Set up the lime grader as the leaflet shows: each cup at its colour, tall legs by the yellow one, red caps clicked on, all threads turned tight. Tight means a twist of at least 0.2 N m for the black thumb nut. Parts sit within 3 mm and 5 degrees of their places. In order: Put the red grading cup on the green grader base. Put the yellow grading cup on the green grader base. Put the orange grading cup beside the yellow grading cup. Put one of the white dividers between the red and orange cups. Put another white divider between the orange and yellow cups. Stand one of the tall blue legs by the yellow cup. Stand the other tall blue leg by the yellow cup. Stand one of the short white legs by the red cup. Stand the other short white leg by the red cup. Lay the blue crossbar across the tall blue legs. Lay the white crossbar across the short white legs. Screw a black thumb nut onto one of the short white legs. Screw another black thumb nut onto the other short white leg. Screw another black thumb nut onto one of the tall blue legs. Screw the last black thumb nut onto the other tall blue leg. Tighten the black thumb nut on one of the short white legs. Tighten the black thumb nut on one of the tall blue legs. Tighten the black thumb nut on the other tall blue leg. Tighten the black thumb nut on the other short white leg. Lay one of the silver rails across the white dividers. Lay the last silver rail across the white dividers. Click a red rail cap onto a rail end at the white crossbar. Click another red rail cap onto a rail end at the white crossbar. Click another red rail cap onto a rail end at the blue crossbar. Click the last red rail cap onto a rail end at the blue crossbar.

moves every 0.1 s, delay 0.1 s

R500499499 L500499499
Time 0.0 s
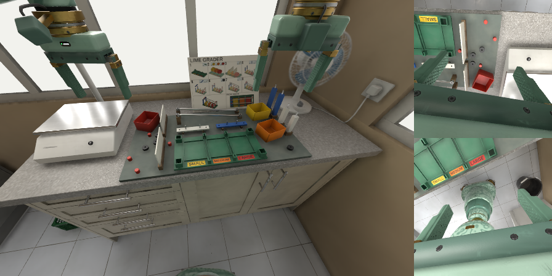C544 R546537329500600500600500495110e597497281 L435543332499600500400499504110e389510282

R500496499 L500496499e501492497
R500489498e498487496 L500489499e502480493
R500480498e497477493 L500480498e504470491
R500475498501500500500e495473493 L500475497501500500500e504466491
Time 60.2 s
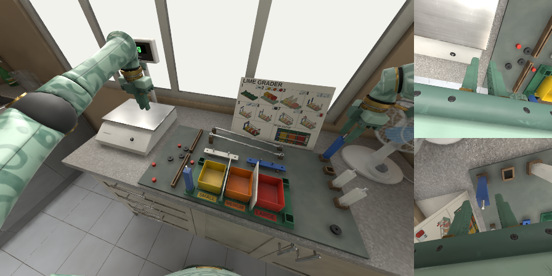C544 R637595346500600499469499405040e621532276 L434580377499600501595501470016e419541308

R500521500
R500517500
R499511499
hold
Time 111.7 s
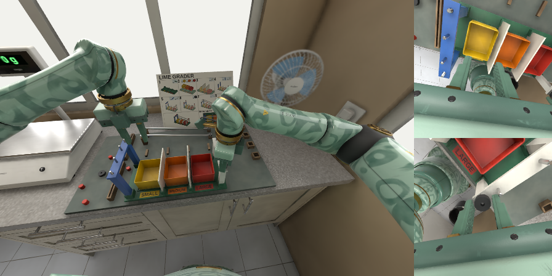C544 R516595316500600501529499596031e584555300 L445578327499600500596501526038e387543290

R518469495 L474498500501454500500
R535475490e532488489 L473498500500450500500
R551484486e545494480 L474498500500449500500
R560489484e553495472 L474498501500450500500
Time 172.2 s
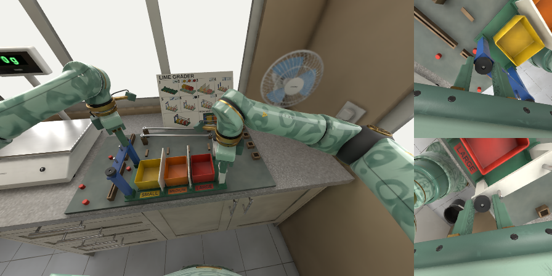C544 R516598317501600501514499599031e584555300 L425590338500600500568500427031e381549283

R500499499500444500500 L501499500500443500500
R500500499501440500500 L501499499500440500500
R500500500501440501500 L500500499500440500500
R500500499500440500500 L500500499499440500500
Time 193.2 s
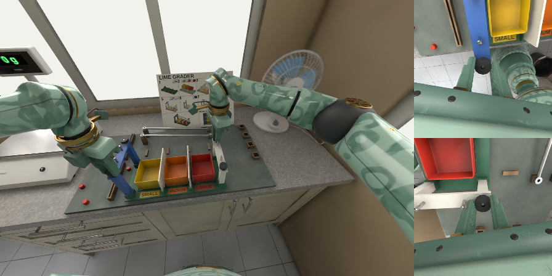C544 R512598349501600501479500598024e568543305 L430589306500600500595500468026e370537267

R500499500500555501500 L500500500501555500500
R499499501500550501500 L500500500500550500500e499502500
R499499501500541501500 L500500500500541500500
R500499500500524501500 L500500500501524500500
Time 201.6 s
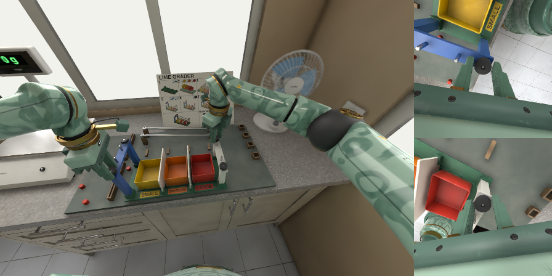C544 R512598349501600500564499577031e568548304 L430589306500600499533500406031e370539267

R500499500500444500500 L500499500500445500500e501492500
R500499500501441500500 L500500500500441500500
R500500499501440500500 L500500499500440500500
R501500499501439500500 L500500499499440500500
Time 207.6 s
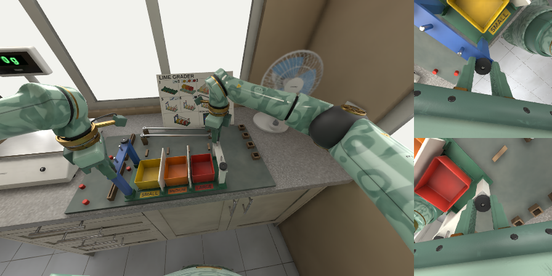C544 R512598349501600501542499591024e568546305 L430589306500600499556500417026e370539267

R500500501500501500510 L500500500500501500510
R500500501500501500507 L500500500500501500505
hold
hold
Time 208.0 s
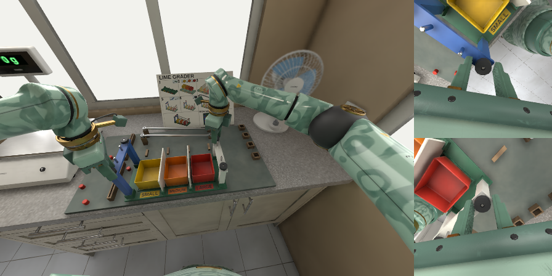C544 R512598349501600500543499590031e568546305 L431589306500600499555500417031e370539267

R500497499 L500498499
R500489499 L500493499
R501479500 L500487499
R508469504 L501480499
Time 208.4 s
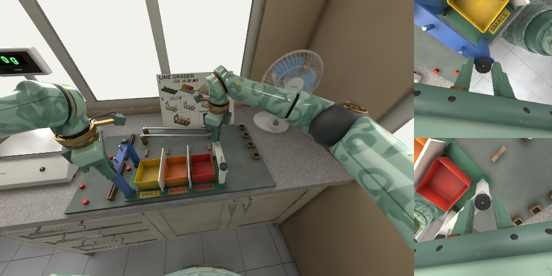C544 R512595349501600501543499590031e568545305 L430587306500600500555500417031e370538267

R517464510 L501476499
R529468518 L501480500
R537476523 L500486500
R533484520499500500500 L500493500
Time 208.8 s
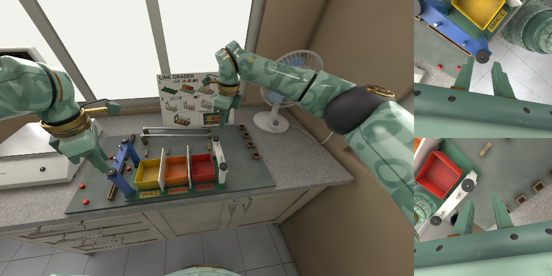C544 R521582355500600500543499590031e571536305 L431579306500600500555500417031e371535268

R522490513
R510495506500500499500
hold
hold
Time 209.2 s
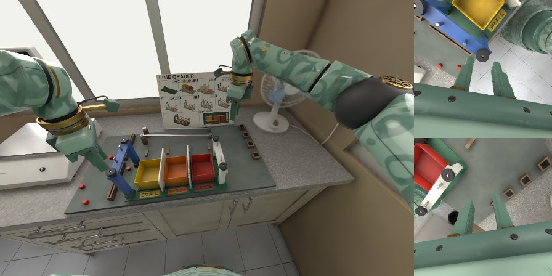C544 R529578360501600499543500590031e573532304 L431578306500600499555500417031e371534268

hold
B500500498
B503501488
B508503472
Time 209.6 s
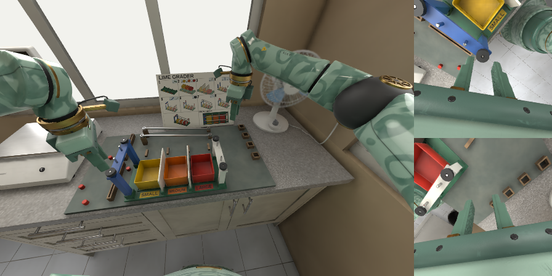C544 R529578360501600500543500590031e572532304 L431578306500600499555500417031e371534267

B513505457
B515505450
B514504453
B510503466
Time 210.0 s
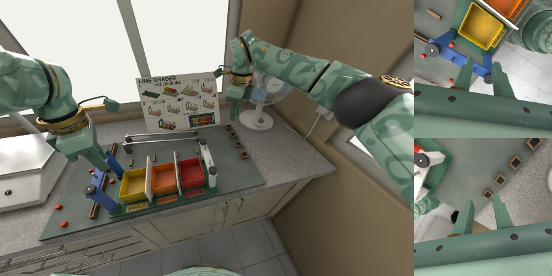C544 R529578360501600500543500590031e572532304 L431578306500600499555500417031e370534264

R500498497 B505502484
hold
hold
hold
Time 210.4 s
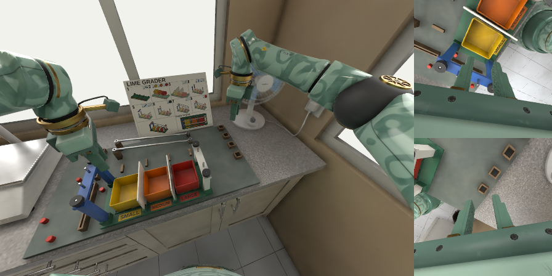C544 R529578360501600500543500590031e573532304 L431578306500600499555500417031e371534268

hold
L502504507500490500497
L502509514500478500500
L503514524500466500500
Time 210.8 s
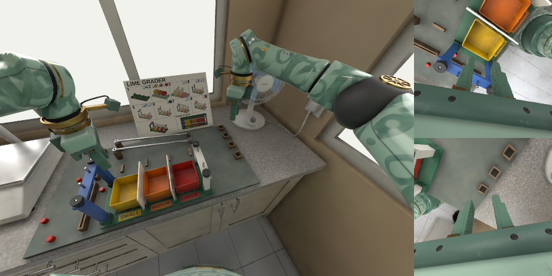C544 R529578360501600500543500590031e573532304 L431579308500600499563500423028e371534269

L504518530500457500500
L506520534500451500500
L506520534501450501500
L505520534501451501500
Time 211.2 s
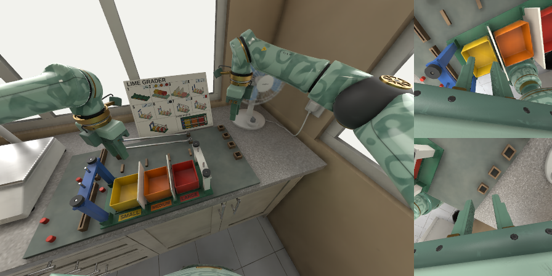C544 R529578360501600500543500590031e573532304 L433587321500600499597500476028e375535276

L505520534501451500500
L505520535501450500500e517498520
L505520534501451500500e518499520
L505519534501451501500
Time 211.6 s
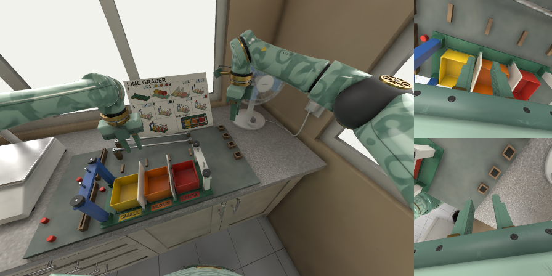C544 R529578360501600500543500590031e573532304 L435596335499600499589501546028e382536285

L505520534501450501500
L506519534501450500500
L506521534501450500500
L505520534501451500500
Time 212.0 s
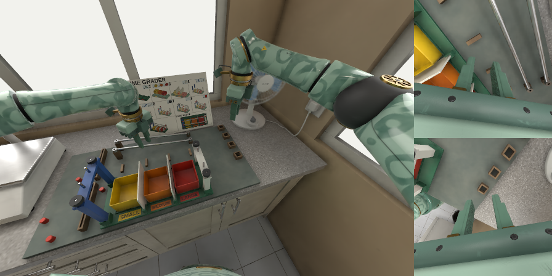C544 R529578360501600500543500590031e573532304 L437604349499600499536502593028e391537293

L505519533501453501500
L504515526501463501500
L503510517501476500500
L501504508501487500500
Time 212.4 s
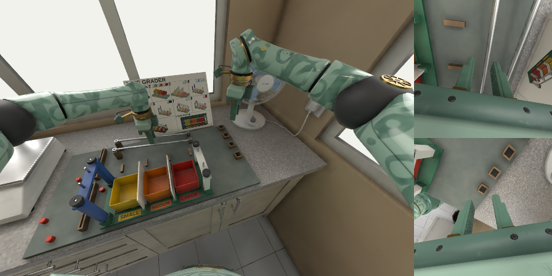C544 R529578360501600500543500590031e573532304 L438612362498600499477501597028e403540301

hold
hold
hold
L500505500
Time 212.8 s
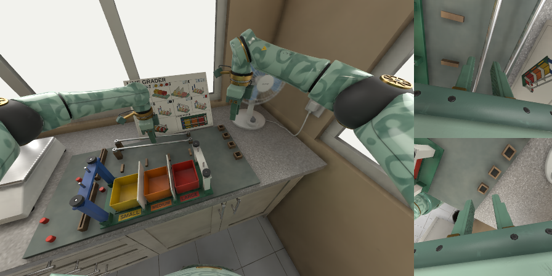C544 R529578360501600500543500590031e573532304 L438612363498600499469500595028e405541302

L499512500
L499518500501501500500e502507501
L500519500
L500516499
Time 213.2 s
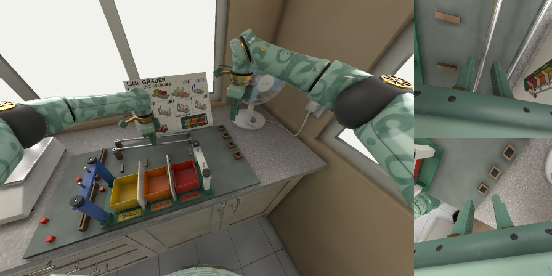C544 R529578360501600500543500590031e573532304 L438618363498600500470499595028e405543302

L500511499
L500505499500500499500
hold
L500499500
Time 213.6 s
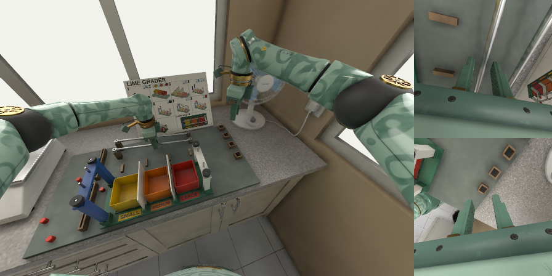C544 R529578360501600500543500590031e573532304 L438622363499600500470500595028e406546302

hold
L501500500500500500472
L500500499
hold
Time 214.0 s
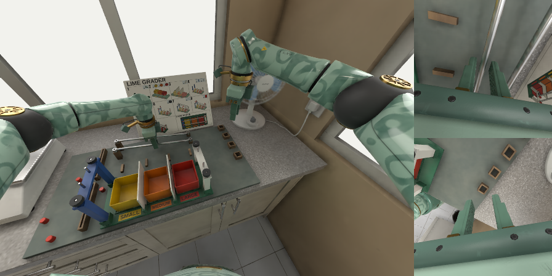C544 R529578360501600500543500590031e573532304 L438623363499600500470500595010e406546303

hold
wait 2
L500494500
L500487500
L501476498
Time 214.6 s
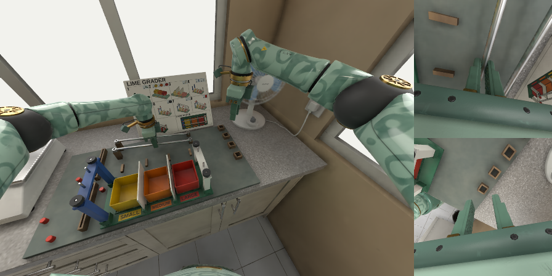C544 R529578360501600500543500590031e573532304 L438622363499600500470500595009e406546302

L502466494
L505456483
L509453470e481467487
L512456459499499500500
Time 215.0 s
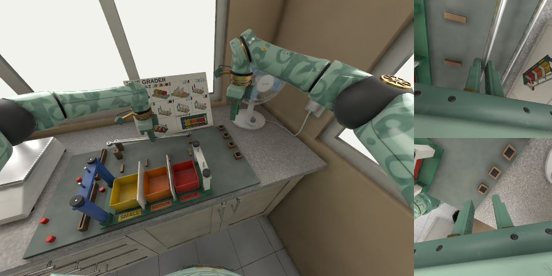C544 R529578360501600500543500590031e573532304 L439609360499600501470499595009e402538300

L515461452499499500500
L515464449
L515465450499499500500
L515467451
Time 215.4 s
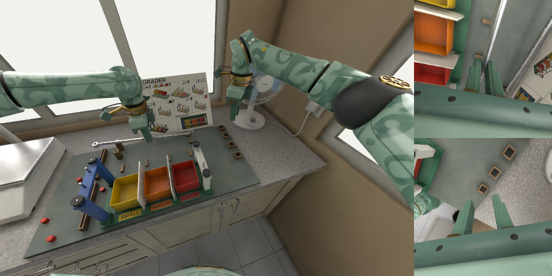C544 R529578360501600500543500590031e573532304 L445592342499600502469498595009e393526293

L514473455
L511490464
L508507474
L504516486
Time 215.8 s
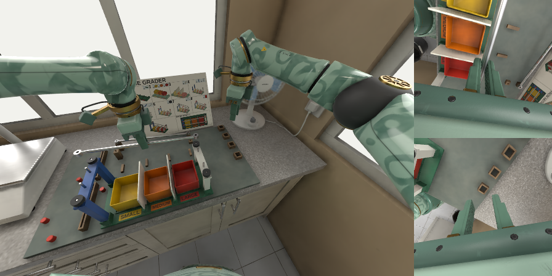C544 R529578360501600500543500590031e573532304 L451582325500600502468498595009e389519288

L502516495499499500500
L501510498
hold
hold
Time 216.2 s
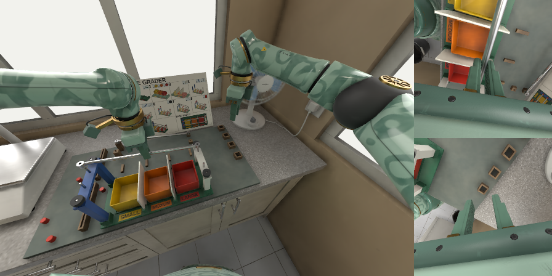C544 R529578360501600500543500590031e573532304 L452588321499600500467500594009e389521288

hold
L500501500
L501503500
L501506500
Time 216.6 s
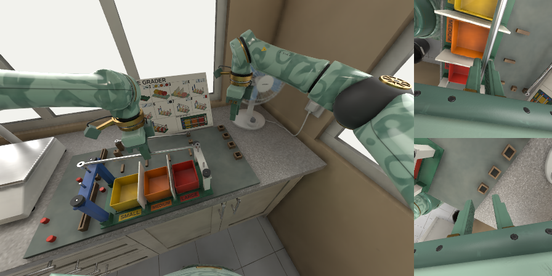C544 R529578360501600500543500590031e573532304 L452589321500600500467500594009e389522288

L501508499
L500510499
L500511499
L500510499500500499500
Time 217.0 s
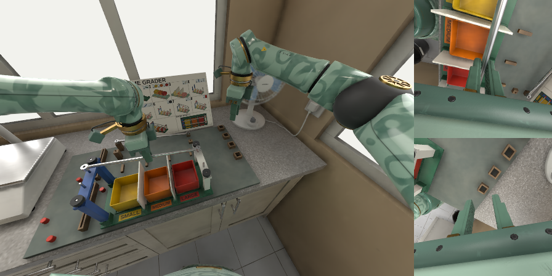C544 R529578360501600500543500590031e573532304 L452593321499600500467499594009e389523289

L500508499
L500504500
hold
L500500499
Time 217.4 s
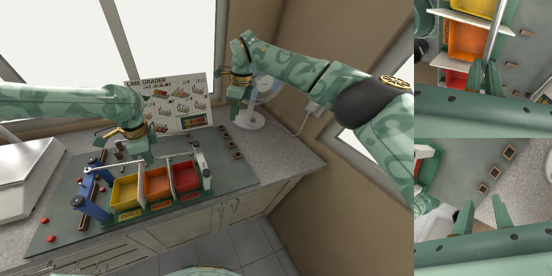C544 R529578360501600500543500590031e573532304 L452596321500600500467500594009e389526290

hold
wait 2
L500500500500500500513
hold
hold
